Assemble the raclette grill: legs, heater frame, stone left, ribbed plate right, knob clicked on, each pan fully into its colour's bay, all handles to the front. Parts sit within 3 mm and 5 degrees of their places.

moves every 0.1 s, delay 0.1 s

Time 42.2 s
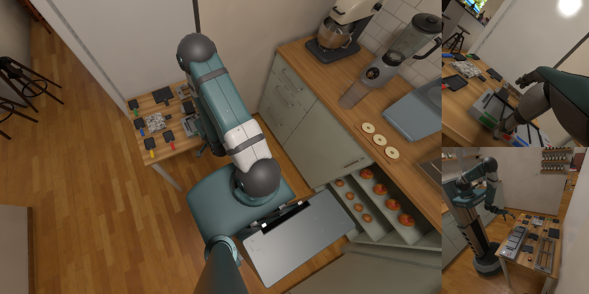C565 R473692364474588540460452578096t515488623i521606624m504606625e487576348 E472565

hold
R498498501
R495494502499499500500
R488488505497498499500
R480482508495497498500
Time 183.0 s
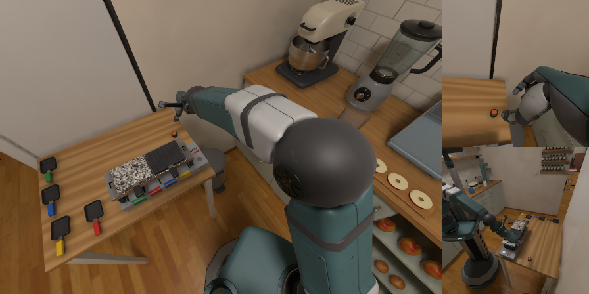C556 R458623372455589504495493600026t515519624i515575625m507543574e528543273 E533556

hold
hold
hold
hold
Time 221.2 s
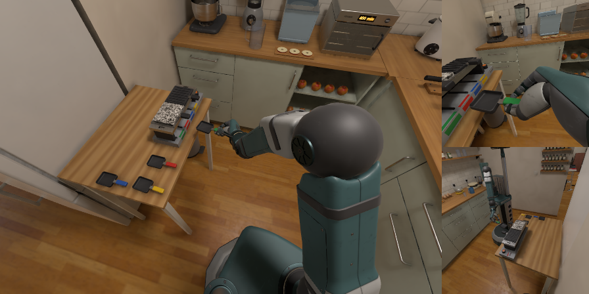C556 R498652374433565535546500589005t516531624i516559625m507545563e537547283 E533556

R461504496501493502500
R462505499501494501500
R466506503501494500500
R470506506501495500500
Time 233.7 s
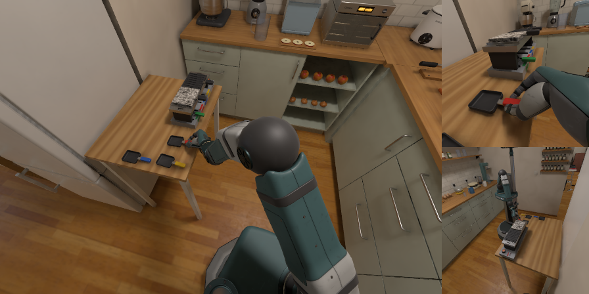C556 R465666370429567519526500597005t515531624i516558626m507544566e520560290 E533556

R520475504500503500500
R531472506500505500500
R540466507500507501500
R545461506500508501500
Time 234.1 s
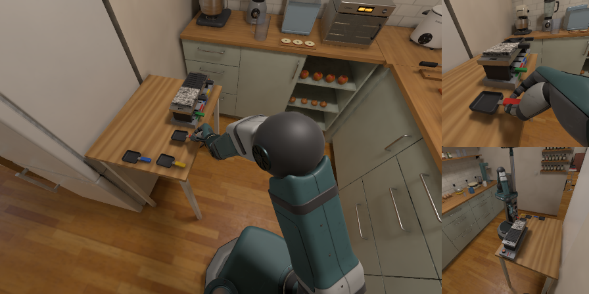C556 R473656372430567523530499595005t515531624i516558626m507544563e526552285 E533556

R548459505500508500500
R547460504500508500500
R541465502500508500500
R533472501500506500500
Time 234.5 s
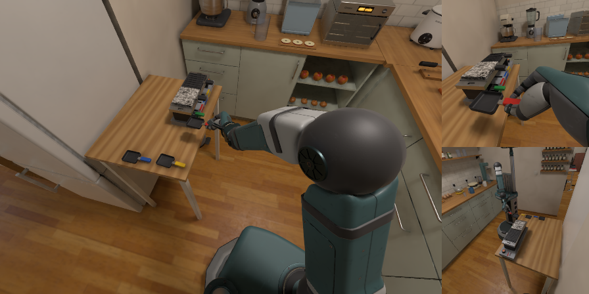C556 R492639374433567532542499591005t515531624i516558626m507544563e538541275 E533556

R523480501500504500500
R515488501500503500500
R507495500
hold
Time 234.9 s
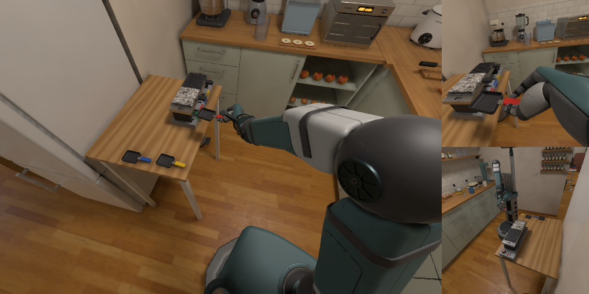C556 R503630374435567536548500588005t515531624i516558626m507544563e543537268 E533556

hold
B501500500
B508500501
B520500502
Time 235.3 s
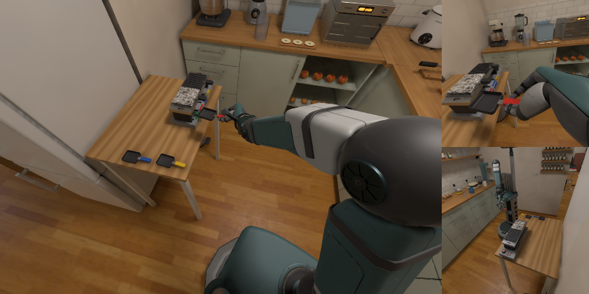C556 R504630374435567536548500588005t515531624i516558626m507544563e543537267 E533556

B535500503
B547500505
B555500506
B559501506
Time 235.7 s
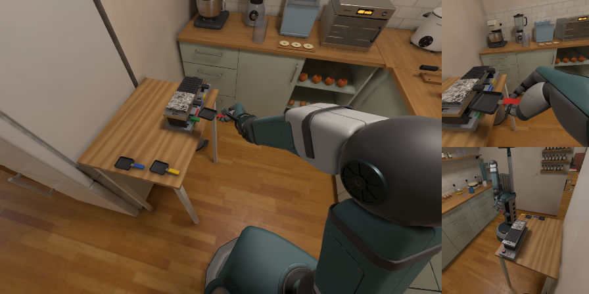C556 R504630374435567536548499587005t515531624i516558626m507544563e543537268 E533556

B559501506
B555500504
B547500502
B536500503
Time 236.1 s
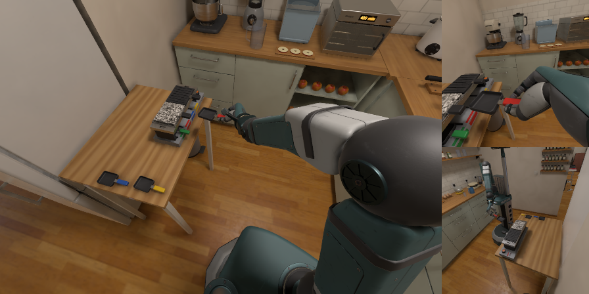C556 R504630374435567536548500588005t515531624i516558626m507544563e543537267 E533556

B522500502
hold
hold
hold
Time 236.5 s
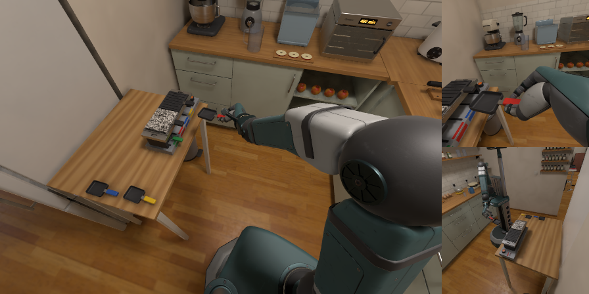C556 R503630374435567536548500588005t515531624i516558626m507544563e543537267 E533556

hold
hold
hold
hold
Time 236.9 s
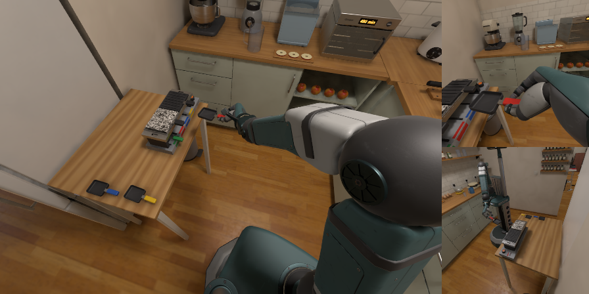C556 R504630374435567536548500588005t515531624i516558626m507544563e543537267 E533556

hold
R497503500
R493507501500499500500
R487515502501498501500
